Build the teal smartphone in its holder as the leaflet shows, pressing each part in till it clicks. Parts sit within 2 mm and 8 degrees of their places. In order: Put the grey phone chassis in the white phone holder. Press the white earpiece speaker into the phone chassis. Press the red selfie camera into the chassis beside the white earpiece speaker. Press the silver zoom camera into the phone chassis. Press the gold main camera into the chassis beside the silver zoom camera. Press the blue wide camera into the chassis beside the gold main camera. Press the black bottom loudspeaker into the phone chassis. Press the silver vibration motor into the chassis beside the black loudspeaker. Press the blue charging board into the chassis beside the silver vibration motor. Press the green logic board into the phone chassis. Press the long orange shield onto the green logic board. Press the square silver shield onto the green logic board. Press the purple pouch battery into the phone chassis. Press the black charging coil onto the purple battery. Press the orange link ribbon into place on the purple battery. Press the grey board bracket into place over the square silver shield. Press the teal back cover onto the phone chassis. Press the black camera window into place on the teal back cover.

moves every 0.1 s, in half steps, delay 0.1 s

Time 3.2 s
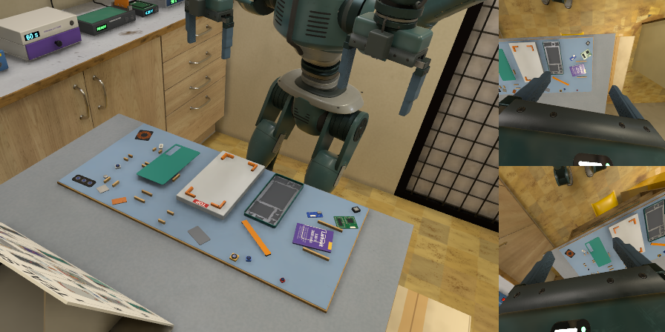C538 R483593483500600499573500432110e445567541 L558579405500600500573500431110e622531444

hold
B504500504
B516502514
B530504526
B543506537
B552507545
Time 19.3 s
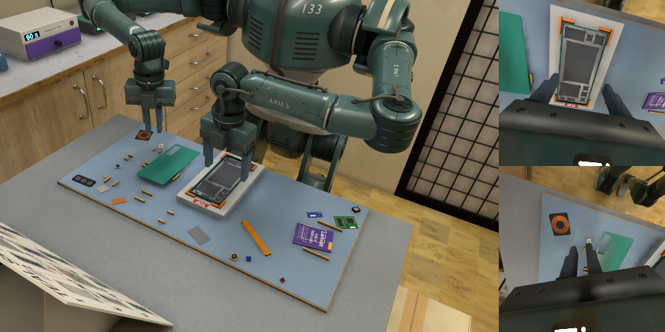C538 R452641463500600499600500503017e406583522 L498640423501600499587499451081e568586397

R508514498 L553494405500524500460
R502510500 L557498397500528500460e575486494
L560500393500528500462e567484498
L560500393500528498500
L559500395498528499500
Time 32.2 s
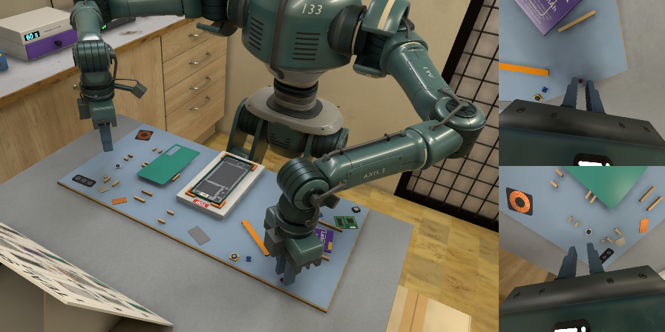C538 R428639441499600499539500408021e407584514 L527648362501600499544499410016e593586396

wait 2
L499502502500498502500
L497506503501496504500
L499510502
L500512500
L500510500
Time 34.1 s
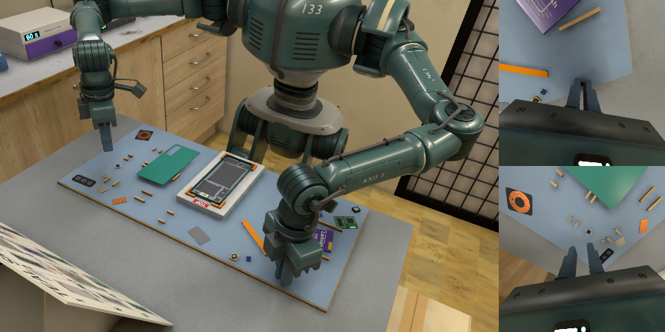C538 R428639441500600499539499408021e407584514 L527651363499600500546500411008e593588396

L475474531500490500500
L453470553500482500500
L437472571500474500500e466486496
L426482584500470500500
L420490592502468500500
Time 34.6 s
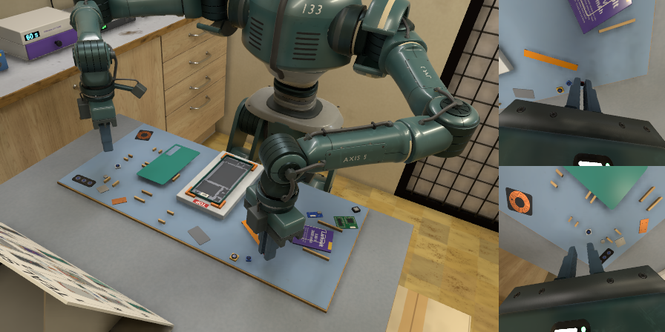C538 R428639441500600499539499408021e407584514 L517644374500600499557500418008e589585396

L418496594502468500500
L421498596500468500500
L420500594500468500500e425504512
L423500589500468500500e422502517
L434500576500472500500e433504519
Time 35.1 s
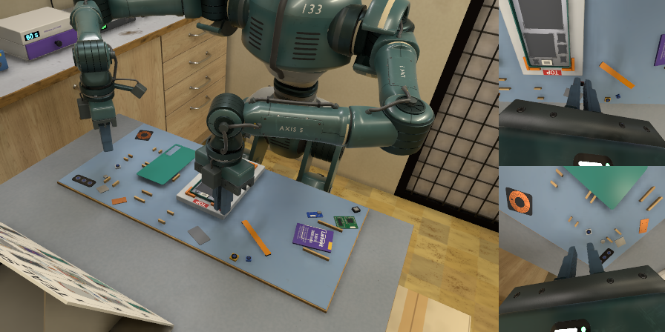C538 R428639441499600499539499408021e407584514 L495643400500600499579499439008e569587397

L449502560500478502500e445504518
L468504539500486502500
L484506520
L496508507502498500500
L498508500
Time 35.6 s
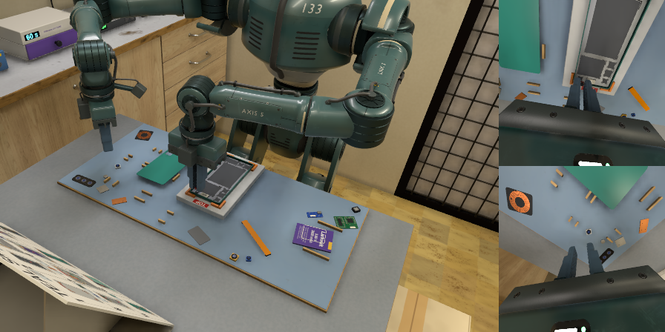C538 R428639441500600499539499408021e407584514 L483643414500600499589499454008e556587401

hold
hold
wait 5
L500502500
L500504502500502500500
L500506502
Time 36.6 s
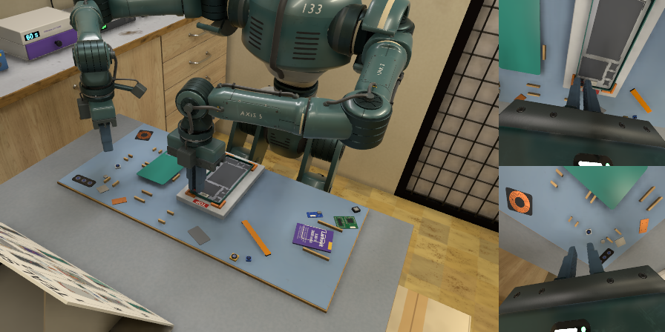C538 R428639441500600499539499408021e407584514 L482645414500600500589499454008e556588402

L500506500
L500504500
L500502500500500500503
hold
hold
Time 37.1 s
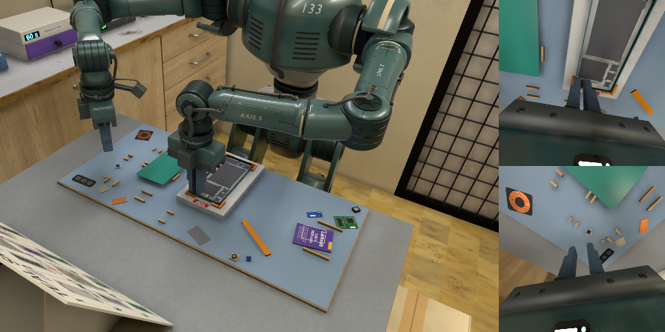C538 R428639441500600499539499408021e407584514 L482646414501600500588499453008e556589402

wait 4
L500498500
hold
L500500500500500500489
L501500504
L504500507
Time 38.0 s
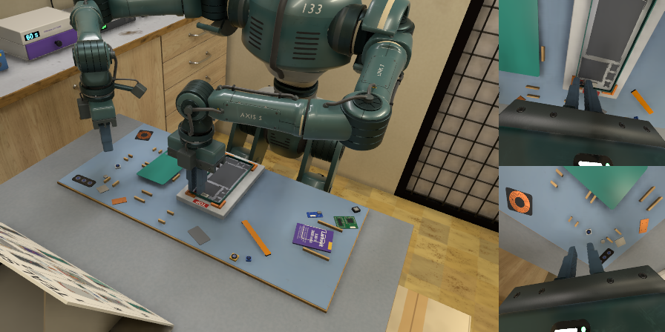C538 R428639441500600499539499408021e407584514 L482646414501600500588499453008e556589402

hold
hold
L500502500
L500504500
L500504500
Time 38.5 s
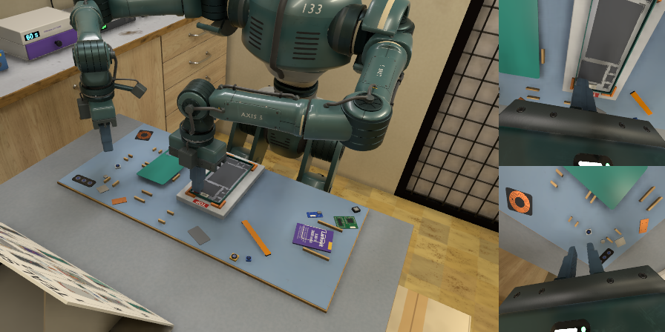C538 R428639441500600499539499408021e407584514 L483646415501600500588499453000e556589402

L500504500
hold
hold
hold
R503506497 L500496500
R509512494 L501490498
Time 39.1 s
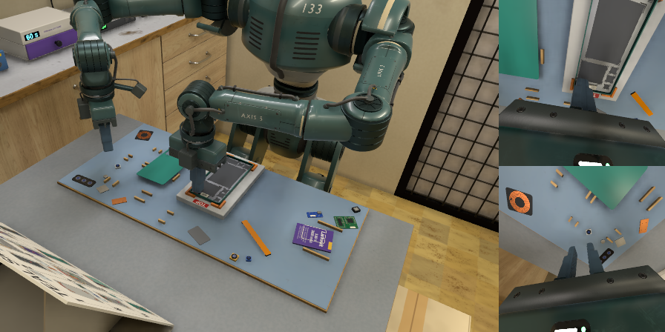C538 R428639441500600499539499408021e407584514 L483646415501600500588499453000e556589402

R517520492 L503480495500502500500
R522526488 L510472489500508500522
R520528491 L524470473500520500500
R513528493 L539474457500534500500
R505522497 L555480439500548500500
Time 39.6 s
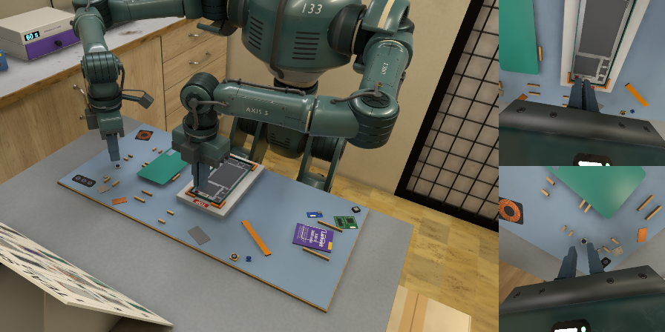C538 R433644439500600499539499408021e408586510 L486641412501600500585499447008e559586400

R502516500 L566488426500558500500
L573496420500562500500e572484484
L573500422500564498500
L573500420500564498500
L571500421500564500500
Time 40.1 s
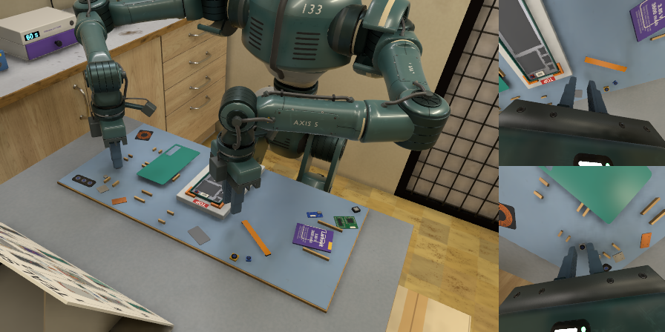C538 R433648438500600499539499408021e408588509 L504638393500600500545500411022e578583396

L573500420500564500500
L573500420500564500500
L571500421500564498500
L570502423498562499500
L560500434498554500500e530490503
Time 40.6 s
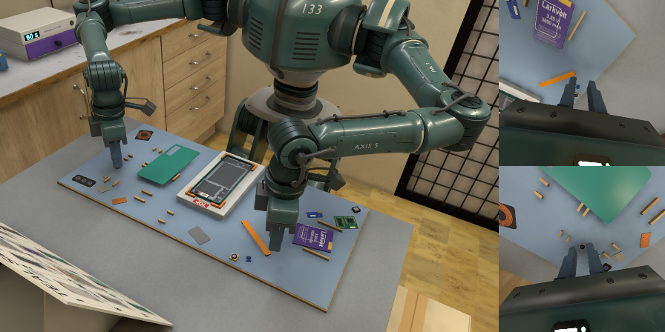C538 R433648438500600499539499408021e408588509 L524638371500600501486501401022e594582396

L547500449500542500500
L529502468500526500500
L513506486500512500500
L505508495498504499500
L501508498
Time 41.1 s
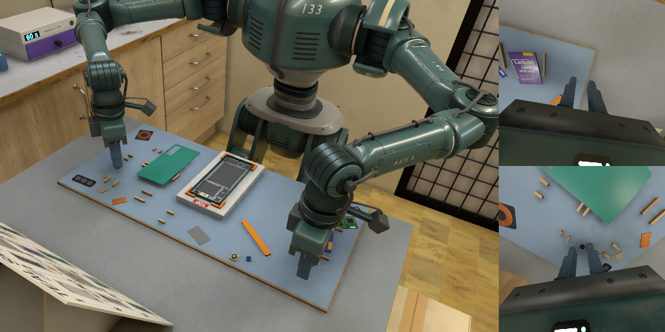C538 R433648438500600499539499408021e408588509 L535638359499600501454500411022e599581397

L500504500500500500500
hold
hold
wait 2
R500504500500502500500
R500506498500504500500
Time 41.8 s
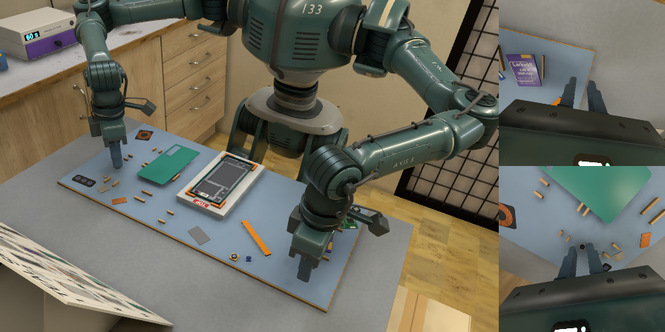C538 R433648438500600499539499408021e408588509 L535639358500600500454500411022e599582397

R500510498
R502512500
R502510501
R500506500
R500504500
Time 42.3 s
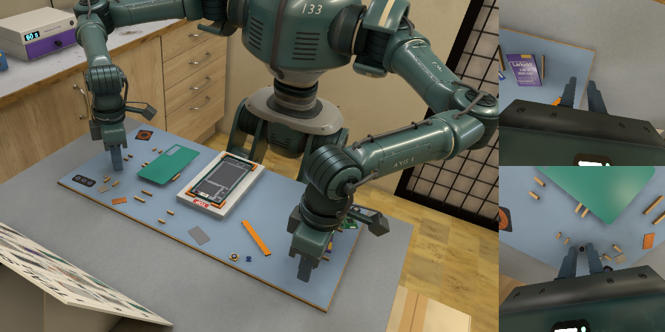C538 R434650438500600499538499407021e408589509 L535639358500600500454500411022e599582397

hold
hold
R500500500500500500488
hold
hold
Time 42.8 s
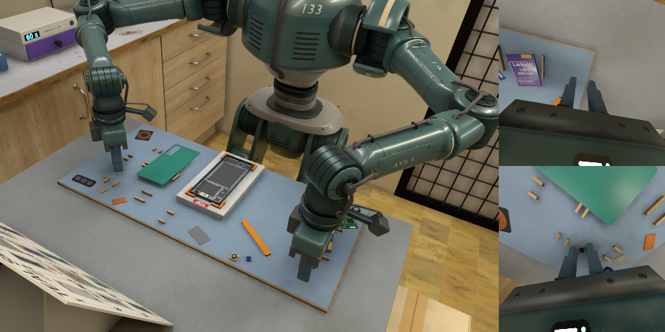C538 R434651438500600499538499407015e408589509 L535639358500600500454500411022e599582397

hold
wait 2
R500492500
R504486499500502500500
R519478493500508500500
R538472487500514500500
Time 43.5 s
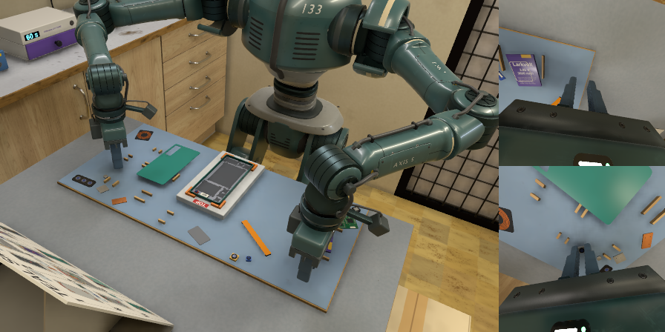C538 R434649438500600499536499407012e408588509 L535639359500600500454500411022e599582397

R565472478500526500500
R591474469500536500500
R609482465500540500500
R615492463500544500500e541504414
R618498463500546500500
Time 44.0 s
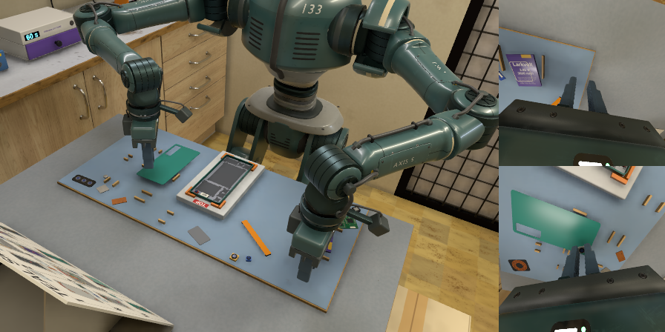C538 R457642430500600499507499400012e413589495 L535639358500600500454500411022e599582397

R618498461500546500500
R616500461500546498500
R613500464500546498500
R598500470500538500500
R576500475498530500500
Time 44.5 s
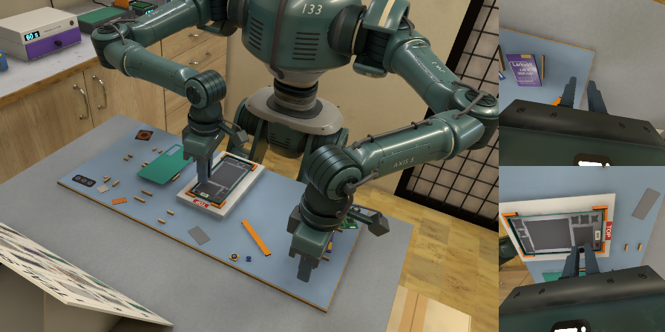C538 R489642420500600500465500406012e430591471 L535639358500600500454500411022e599582397

R546504485498518500500
R523506492500508498500
R508506498500504498500
R502506500
hold
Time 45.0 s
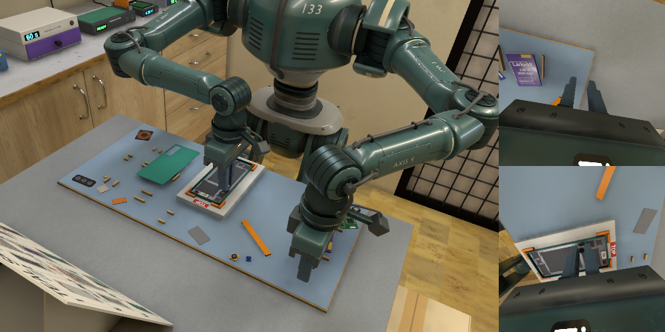C538 R498643417500600500453500412012e439593464 L535639358500600500454500411022e599582397

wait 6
R498502500
R498506500
R500508500500502500500
R500510500
R500508500
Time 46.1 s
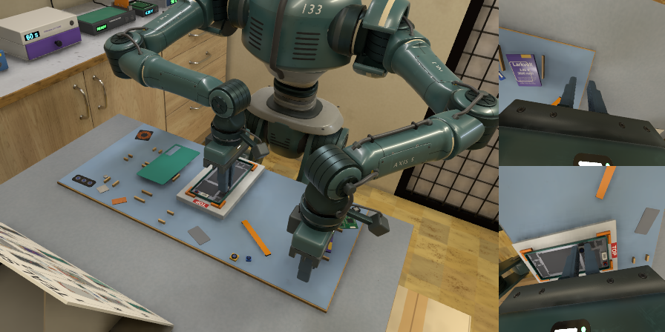C538 R498645418500600500453500412012e439593465 L535639358500600500454500411022e599582397

R500506498
hold
R500502500500500500503
hold
hold
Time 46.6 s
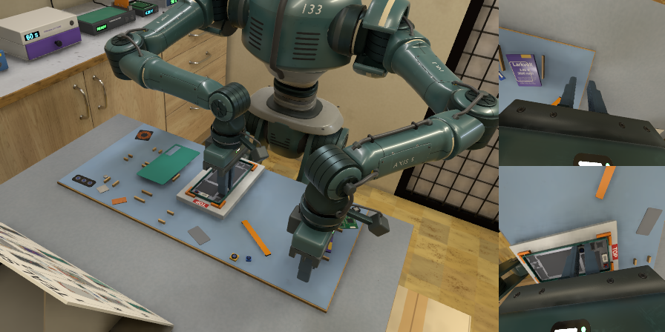C538 R498646417501600500452500412014e439594465 L535639358500600500454500411022e599582397

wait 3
R500494500
R500490500
R500492500
R500498500500500500486
R500500500500498500500
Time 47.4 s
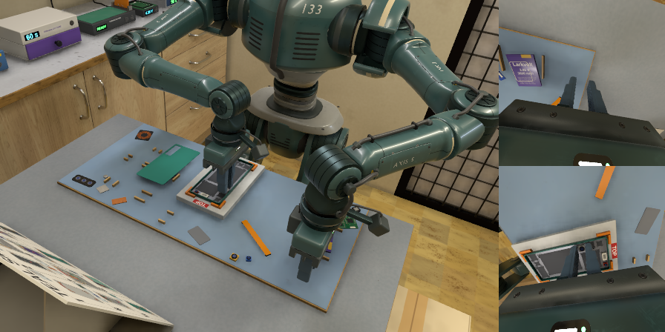C538 R498645417500600500452500412015e439593465 L535639358500600500454500411022e599582397

hold
hold
hold
R500502500
R500504500
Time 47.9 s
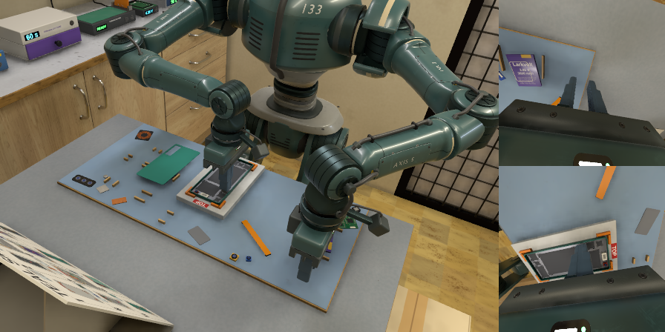C538 R498645417500600500453500412000e439593465 L535639358500600500454500411022e599582397

R500504500
R500504500
hold
hold
R500496500 L494500501
R500490500 L489502505
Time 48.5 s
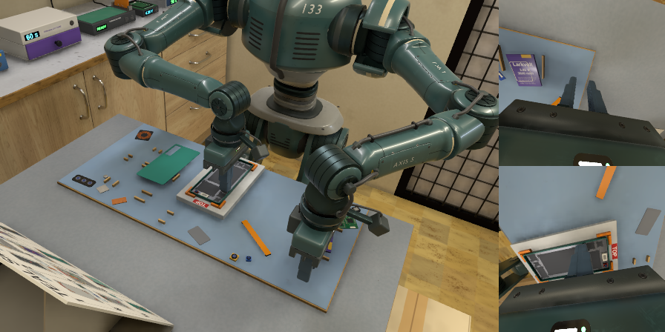C538 R498645417501600499453500412000e439594465 L535639359500600500454500411022e599582397

R496480501 L473502515
R486472503500500500518 L457506525
R465470507 L438510532
R443474510 L425514537
R419482516 L420516542e439502496
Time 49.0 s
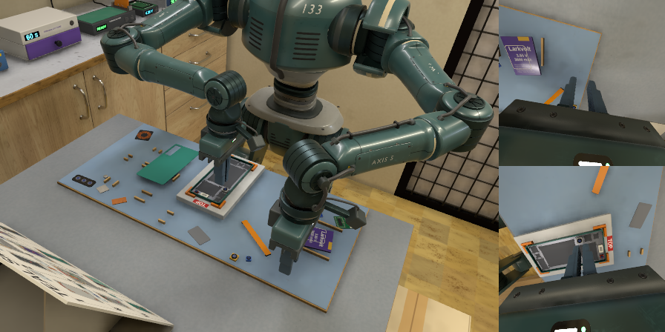C538 R494640418500600499453500412010e436591466 L525640363500600500454500411022e593583396

R404492520 L424520541
R398496519 L434520535
R396498520 L449520527
R396500522 L469518516
R396502521 L485516508
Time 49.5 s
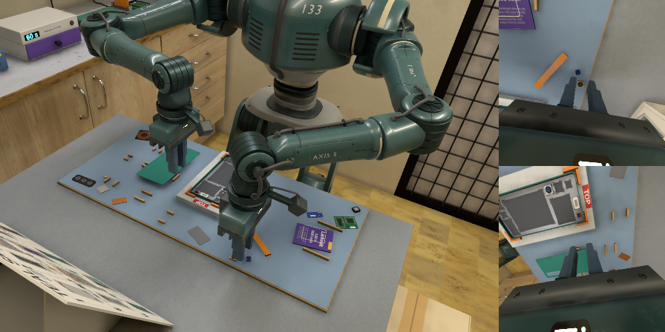C538 R468637423500600499453499412018e421588482 L506646373500600500454500411022e577585396

R396500520 L495512503
R396500520 L498508500
R398500519
R402500520
R414500517
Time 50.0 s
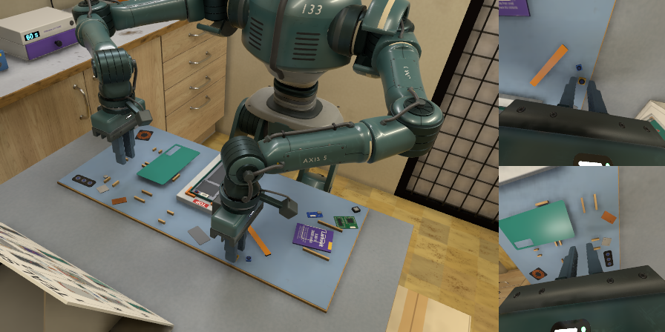C538 R439637428500600499453499412018e411587499 L504648374500600500454500411022e575587396

R433502512
R459504508
R480506503
R492506502
R498506500
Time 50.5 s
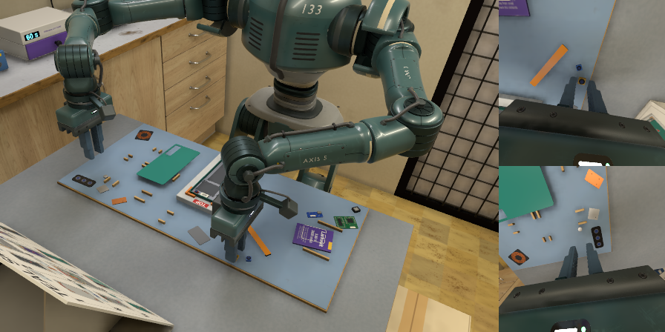C538 R424638431500600499453500412018e409586505 L504648374500600500454500411022e576587396

hold
hold
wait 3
L500502500
L498506500
L498510500
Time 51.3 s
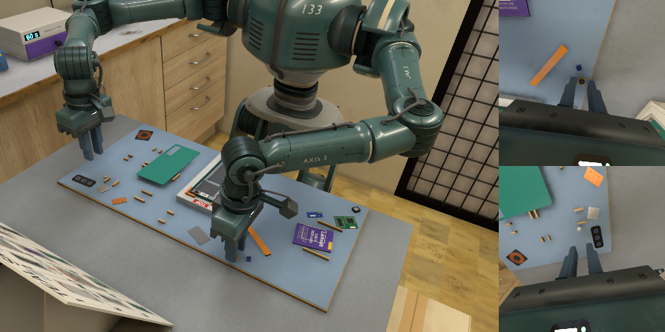C538 R424639431500600499453499412018e409586506 L504649374500600500454500411022e576587396

L500510500
L500510500
L500508500
hold
hold
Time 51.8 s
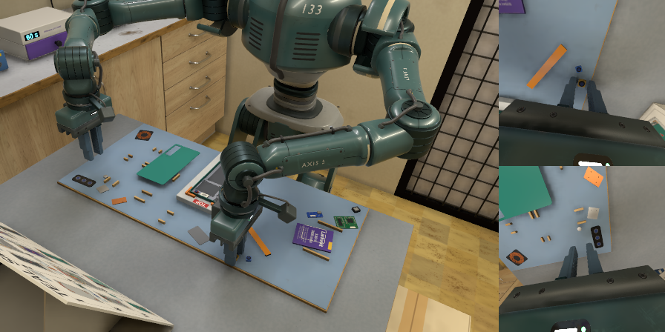C538 R424639431500600499453499412018e409586506 L504651374500600500454500411022e575588396

L500498500500502500487
hold
L500500500
hold
hold
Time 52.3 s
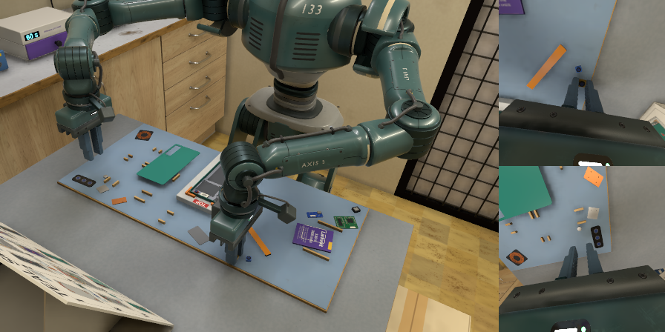C538 R424639431500600499453499412018e409586506 L504651374500600500453500412013e575588396

hold
L500494502
L501486504
L496478517
L491474537
L486472567
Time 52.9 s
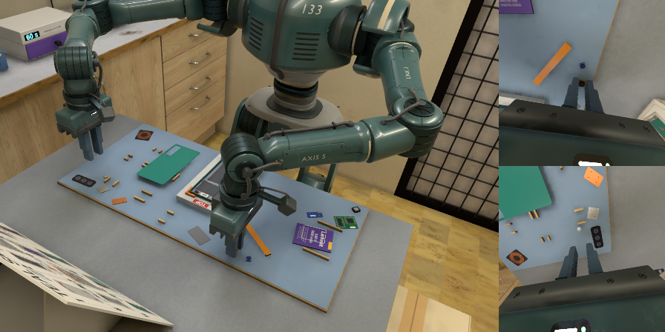C538 R424639431500600499453499412018e409586506 L504648377500600500453500412013e576587396

L480472594
L475480609e480488501
L476490613
L479496600
L482500579
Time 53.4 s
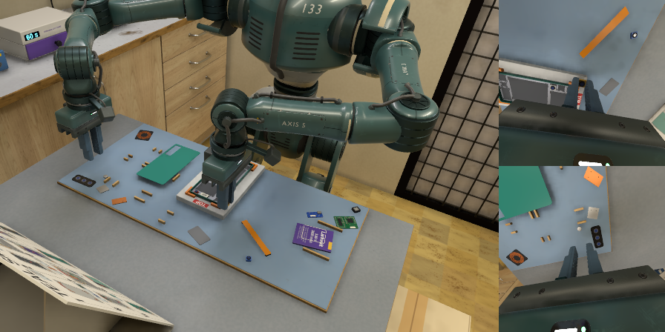C538 R424639431500600499453499412018e409586506 L498642404500600499453499412013e573585396

L489504548
L496506524
L498508509
L499508502
hold
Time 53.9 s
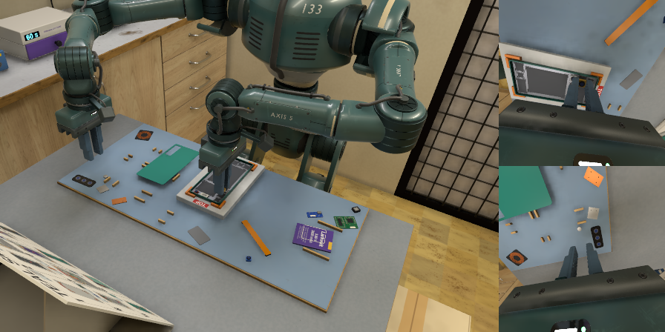C538 R424639431500600499453499412018e409586506 L496644413500600500453500412013e569586397

hold
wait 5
L500504500
L500508498501498498500
L500510500
L500508500500500500500
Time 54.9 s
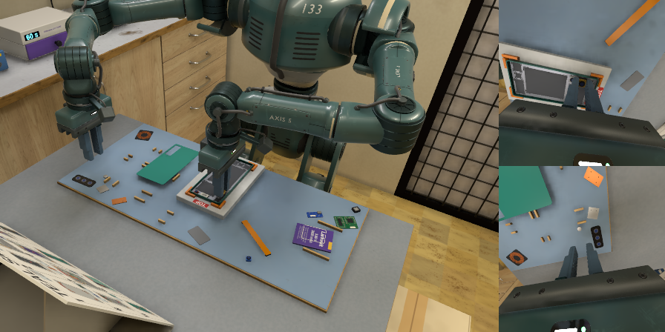C538 R424639431500600499453499412018e409586506 L496645413501600500454501411013e568587397

hold
L502502500500500500515
L500502500500500500503
L500500500
hold
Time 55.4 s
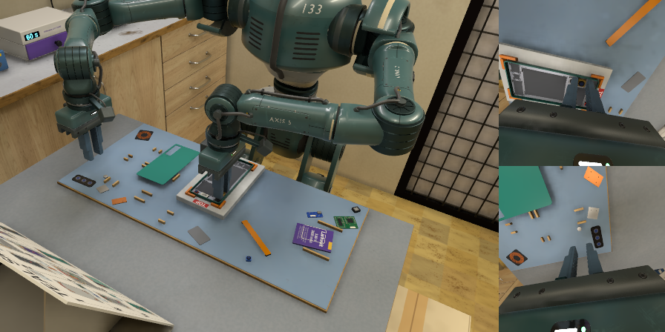C538 R424639431500600499453499412018e409586506 L496646413501600500454501411016e568588398

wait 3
L500498500
L500496500
hold
L500500500500500500484
hold
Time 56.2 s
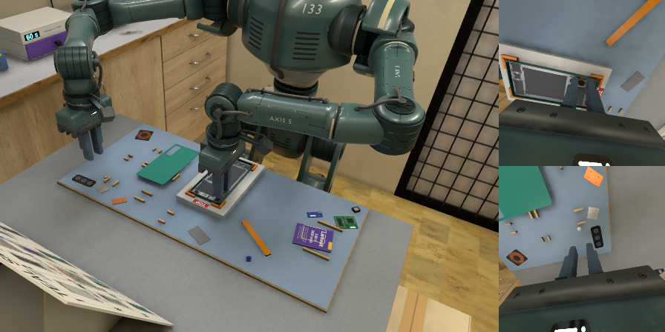C538 R424639431500600499453499412018e409586506 L496645413501600500454501411016e568587398

hold
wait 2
L500502500
hold
L500504500
L500506500
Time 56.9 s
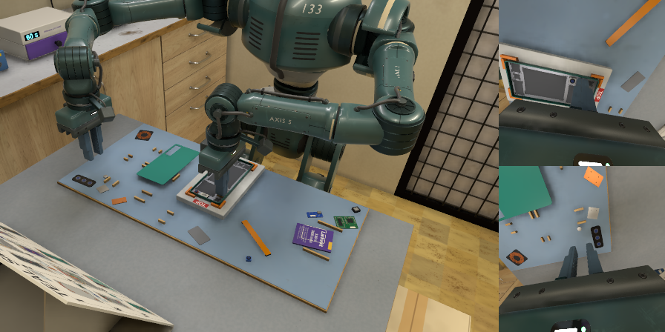C538 R424639431500600499453499412018e409586506 L496646413501600500454501411000e568588398

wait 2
L500500500
L500494500
L503486495500498500500
L505484486500494500518
L512488466500488500500
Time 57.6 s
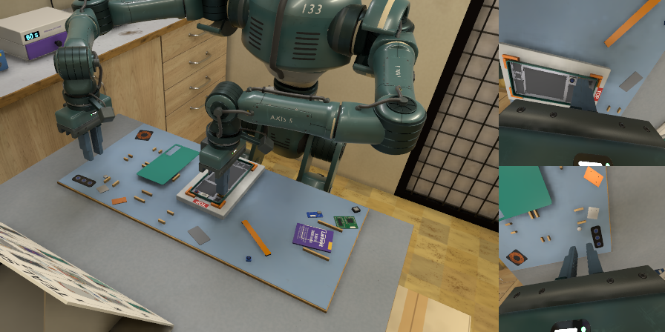C538 R424639431500600499453499412018e409586506 L496644412501600500455501411000e569587397

L521494441500480500500
L531498418500470500500
L538500404500466500500
L539504400500464500500e536492495
L538508402500464500500
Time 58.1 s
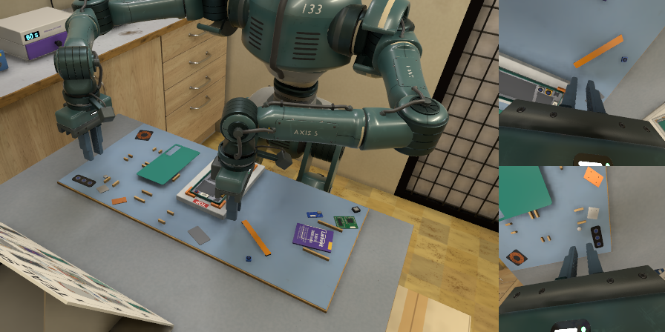C538 R424639431500600499453499412018e409586506 L504643392501600501478501402018e577586396

L532512414498470500500
L526516432498476500500
L516518457498484500500
L507516480
L502514493500498500500
